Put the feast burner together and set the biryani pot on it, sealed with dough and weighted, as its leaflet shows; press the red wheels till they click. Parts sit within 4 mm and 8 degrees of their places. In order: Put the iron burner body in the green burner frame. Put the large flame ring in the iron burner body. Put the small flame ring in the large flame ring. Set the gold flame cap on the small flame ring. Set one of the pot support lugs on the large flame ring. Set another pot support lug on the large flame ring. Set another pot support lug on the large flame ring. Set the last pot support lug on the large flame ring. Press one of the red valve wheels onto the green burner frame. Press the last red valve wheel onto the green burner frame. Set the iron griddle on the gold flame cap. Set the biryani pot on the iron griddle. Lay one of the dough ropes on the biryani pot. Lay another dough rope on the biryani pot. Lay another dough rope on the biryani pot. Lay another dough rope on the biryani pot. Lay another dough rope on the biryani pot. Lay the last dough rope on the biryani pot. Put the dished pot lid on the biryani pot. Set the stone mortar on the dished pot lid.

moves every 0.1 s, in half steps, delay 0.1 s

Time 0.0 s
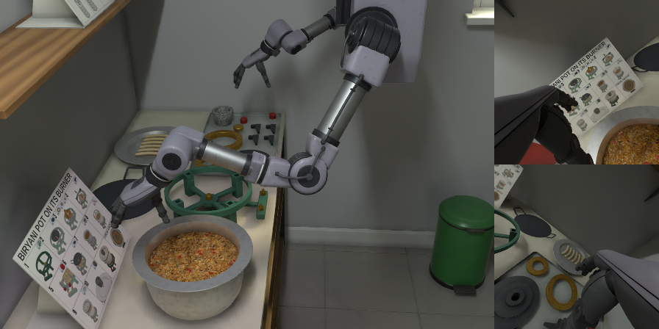C530 R496709751500600500401500511096t515488623i526605624m505606625r484606622l460602603e598639769 L426709543500600500599500489096t515512623i526395624m505394625r484394622l460398603e528682548

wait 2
Rr501490501l500498501
Rr504458494l505476507
Rr505437467l511447495
Rr503451447l512441467
Rr501480455l507464454
Rr500498478l501491467
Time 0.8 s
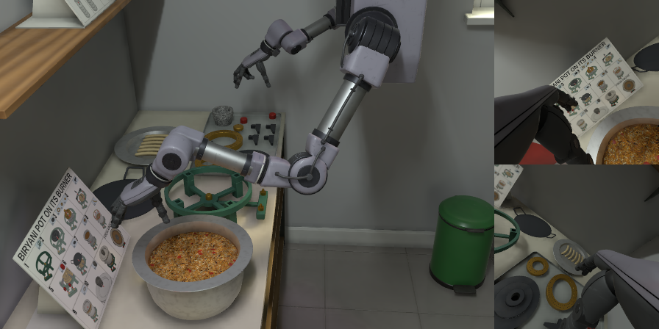C530 R496709751500600500401500511096t515488623i526605624m505606625r489540579l473539585e598639769 L426709543500600500599500489096t515512623i526395624m505394625r484394622l460398603e528682548

Rr500500493l499502486
Rl500501494
R503512497499500502500t500504501i500497501m500496500r500500499 L508492506498502506500
R506532492496500505500t500507501i499493501m500493500 L517482517496502515500
R509556484496500507500t500509501i499490501m500490500 L532472527493504523500
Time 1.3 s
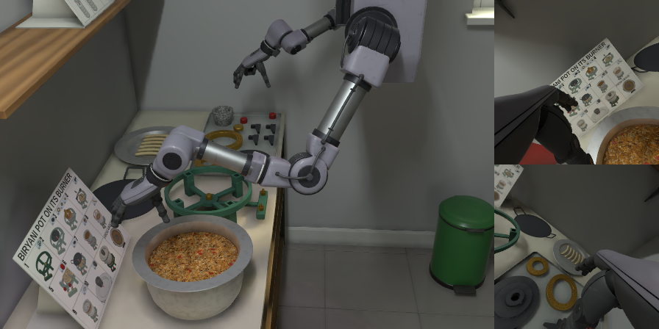C530 R496709751500600500401500511096t515489623i526605625m505605625r489540566l473538560e599642768 L426708543498600499599502489096t515512623i526395624m505394625r484394622l460398603e529683547

R505574478498502506500t500510500i499490500m500490500 L541464535492506528500
R500588469499502504500t500505500i500495500m500495500 L547456540493506533500
R493596462t500505500i500497500m500495500 L552450544492508538500
R490598460501500498500i500500499m500499500 L556450545490508539500
R485600459t500513501i500495500m500494500r500500499l500500498 L556448545492508540500
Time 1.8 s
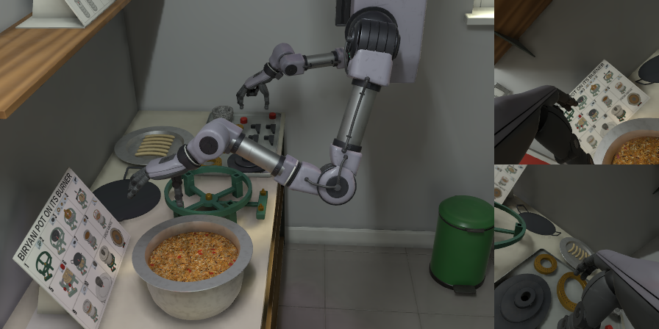C530 R497730744495600497401496511077t515501624i525592626m505593625r489540566l473538560e605678740 L437697553470595493594528483096t515512623i526395624m505394625r484394622l460398603e548691547

R484592460503500497500t500502500i500499500m500498500r500501500l500500499 L552452541493508536500
R485586461504500495500t500502500i500497500r500501500 L550456537494508532500
R486570467504500495500t500496500i500499500r500500501l500500501 L541462532497506529500
R489554475503500497500i500499500 L532470524496506523500
R493534486t500498500i500501500 L523480517498504514500
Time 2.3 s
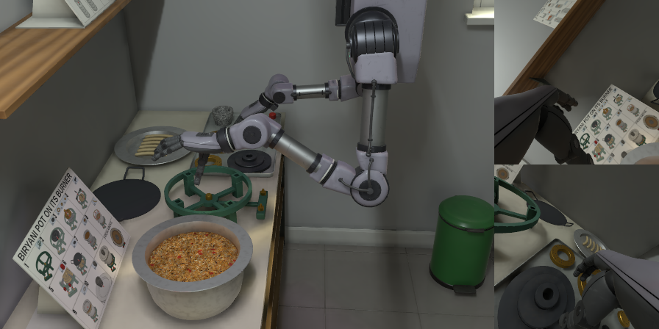C530 R493755734499600499401499511068t515506625i524588625m505590625r489541566l473538559e595694713 L450683563440580490579556474096t515512623i526395624m505394625r484394622l460398603e569696553

R496518492501500498500 L513488509501502508500
R498508496m500499500 L505496504
hold
hold
hold
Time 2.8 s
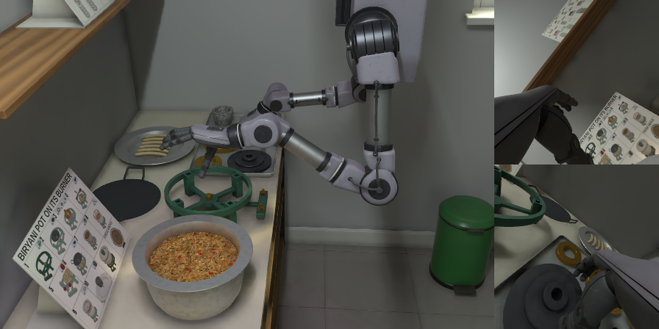C530 R492760731500600500401500511070t515504625i524589625m505589625r489540567l473538559e592696709 L453680565434575490574562472096t515512623i526395624m505394625r484394622l460398603e573696555

hold
R498518487
R496538473
R496544473 L500500500499500502500
R497540485i500498500m500498500 L500500500
R501530496t500503500i500495500m500495500
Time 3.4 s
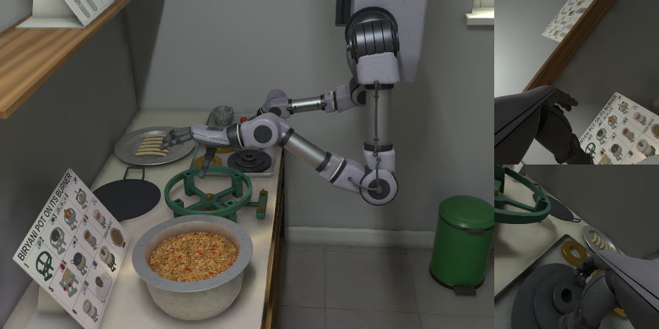C530 R491766727500600500401500511070t515504625i524589625m505589625r489540567l473538559e590697704 L453680565434574490574562472096t515512623i526395624m505394625r484394622l460398603e574696555

R501518498m500495500
R500508500t500503500i500495500m500495500
Rt500503500i500495500m500495500
Rt500503500i500495500m500495500
Rt500503500i500495500m500495500
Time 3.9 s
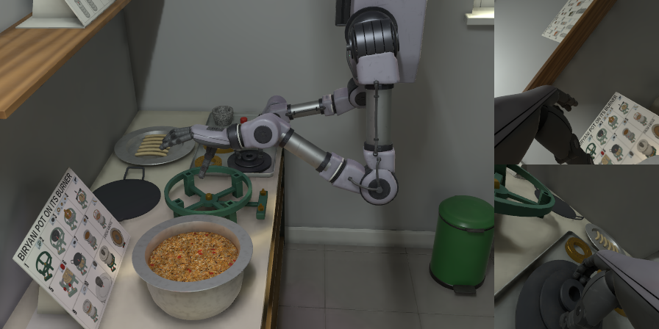C530 R491771727500600500401500511060t515508625i524582625m505582625r489540567l473538559e589698702 L453680566434574490573562472096t515512623i526395624m505394625r484394622l460398603e574696555

Rt500504500i500495500m500495500
R500502500i500495500m500495500
Rt500504500i500501500m500501500
Rt500501500i500499500m500499500
Rt501518498i499491499m500492498r500500498l500500499
Rt502534492i499482496m500483495r500500497l500500497
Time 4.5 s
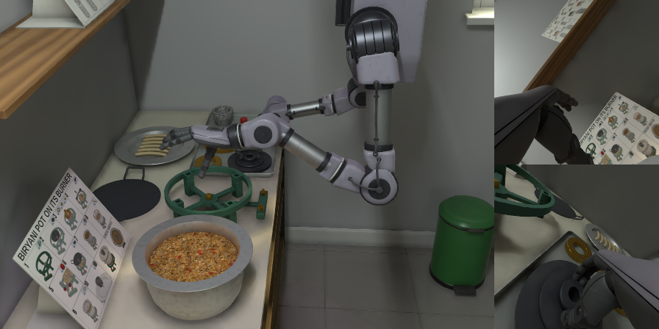C530 R491771727500600500401500511052t515511625i523578625m505578625r489540566l473538559e589698702 L453680566434574490573562472096t515512623i526395624m505394625r484394622l460398603e574696555

R501498498t504545486i498477494m500478492r500500497
R501480498r500500497l500500498
R499454502500498500500t504545485i498475494m500476492r500500497l500500498
R488424505502490501500r500500497l500500498
R473404511502484501500t504545484i498474493m500474491r500500497l500500498
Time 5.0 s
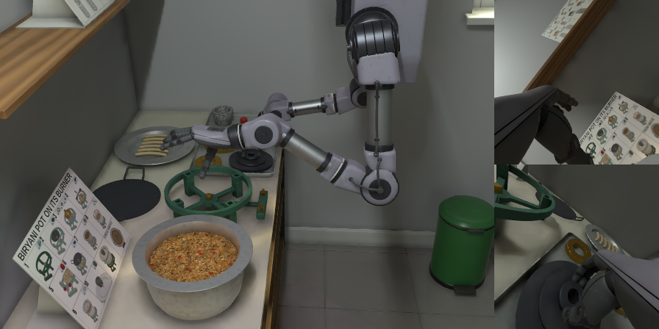C530 R491765726500600500400500510015t516535621i522563623m505565622r489540561l473538556e590698703 L453680565434574490574562472096t515512623i526395624m505394625r484394622l460398603e574696555

R472416508500476500500t502516493i499486496m500487497r500501497l500501498
R469424508499470502500t498477510i501509504m500512508r500500499l500500499
R477450509499480502500t498481509i501507503m500511507r500499507l500500506
Rt498487507i500503502m500506505
R501502498498500499500t499501502i500497501m500497501
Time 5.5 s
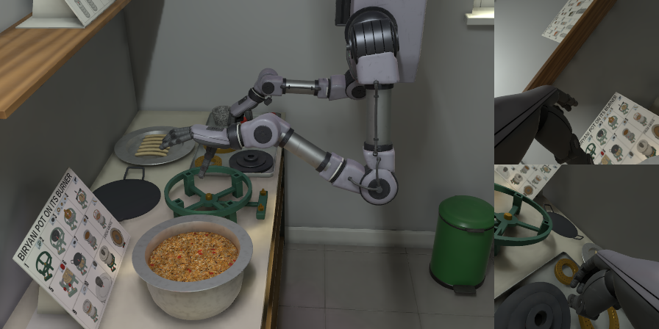C530 R484746729499600500400499491014t515533624i522563625m505561625r489539564l473538559e587695714 L453680566434574490573562472096t515512623i526395624m505394625r484394622l460398603e574696555

R501502498t500505500m500496500l500500501
Rt500506500i499495500m500495500
Rt500505500i499494500m500495500
Rt500504500i499494500m500495500
R502504501t500498500i500500499m500502500
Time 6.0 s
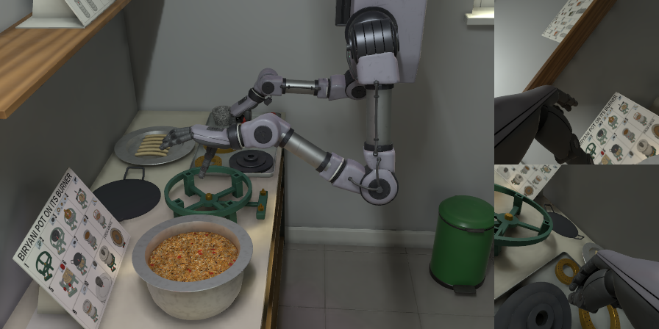C530 R485747729500600500400500491000t515540625i521556626m505554625r489540566l473538560e587695714 L453680566434574490573562472096t515512623i526395624m505394625r484394622l460398603e574696555

R512522505500496500500t500493500i501506499m500507500
R523542509500494500500t500489500i501510500m500510500
R531552510500494500500t500488500i501511500m500511500
R531552510500492500500t500489500i501511500m500511500
R522538508t500489500i501511500m500511500
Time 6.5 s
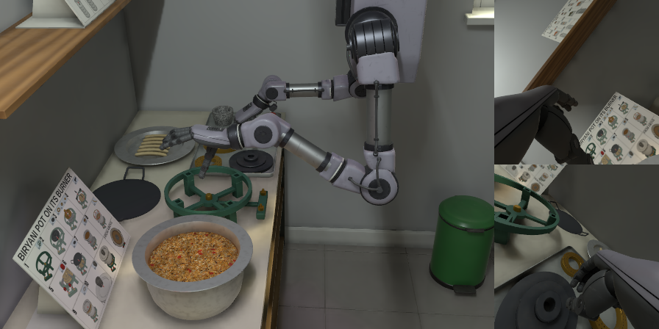C530 R490757731500600500401500486025t515527625i522567625m505567625r489540566l473538560e591694716 L453680565434574490573562472096t515512623i526395624m505394625r484394622l460398603e574696555

R510518506t500489500i501511500m500511500
Rt500489500i501510500m500511500
Rt500489500i501510500m500511500
Rt500489500i501511500m500510500
Rt500491500i501509500m500508500
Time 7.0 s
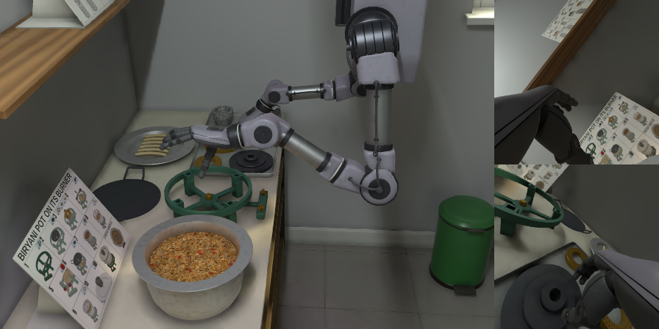C530 R492759732500600500401500485056t515512625i524582625m505583625r489540566l473538560e592694716 L453680566434574490573562472096t515512623i526395624m505394625r484394622l460398603e574696555

hold
hold
hold
hold
R503522484500498500500
R506542471
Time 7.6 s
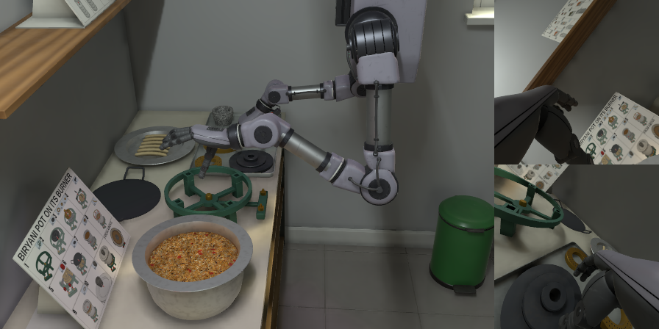C530 R492760731500600500401500485070t515505625i524589625m505589625r489540566l473538560e592694716 L453680566434574490573562472096t515512623i526395624m505394625r484394622l460398603e574696555

R505548470
R503540484t500501500i500497500m500498500
R502530494t500504500i499494500m500495500
R501518498m500495500
Rt500504500i499494500m500495500
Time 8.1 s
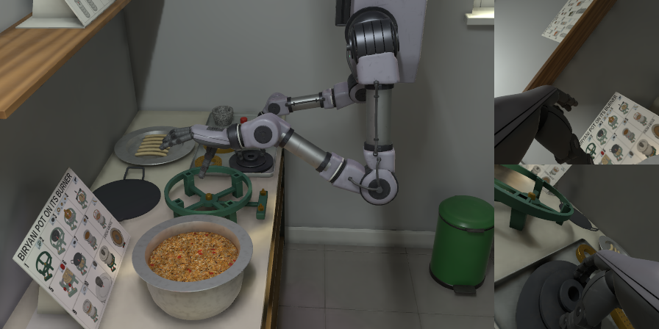C530 R493770726500600500401500484064t515507625i524585625m505586625r489540566l473538560e590696709 L453680566434574490573562472096t515512623i526395624m505394625r484394622l460398603e574696555

R500502500t500504500i499495500m500495500
R500502500i499495500m500495500
Rt500504500i500495500m500495500
Rt500504500i500500501m500495500
Rt500505500i500501500m500500501
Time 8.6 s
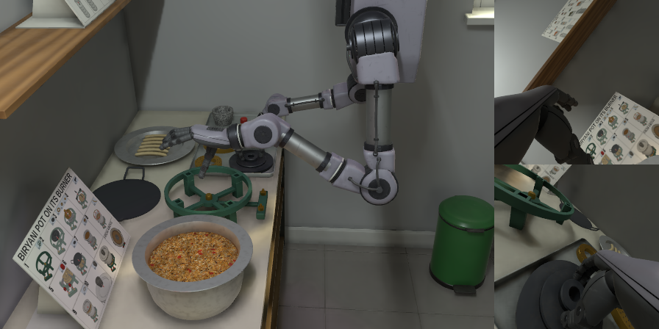C530 R492771726500600500401500484054t515510624i523579625m505579625r489540566l473538560e589696709 L453680566434574490573562472096t515512623i526395624m505394625r484394622l460398603e574696555

Rt500505500m500501500
R503502500501500498500t500501500i500499500m500499500
Rt501516498i499490499m500490498r500501499l500500499
Rt502533492i499481497m500481495r500500497l500500497
R503500500t504544485i498477494m500477492
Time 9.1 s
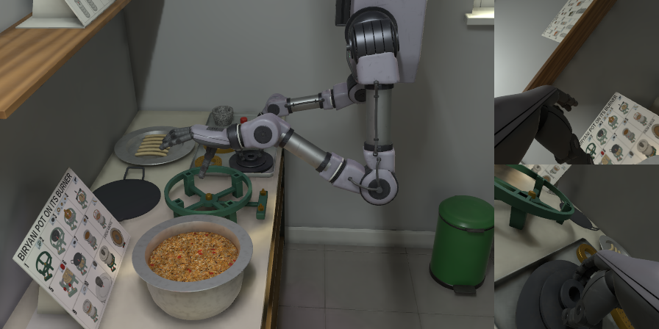C530 R492771726500600500401500484049t515514624i523578625m505578625r489540565l473538558e589697708 L453680566434574490573562472096t515512623i526395624m505394625r484394622l460398603e574696555

R503480500i498478495r500500497l500500498
R499456502500498500500t505544485i498475494m500475492r500500497l500500498
R485424506500492503500r500500497l500500498
R469404508500484503500r500500497l500500498
R460388513500474500500
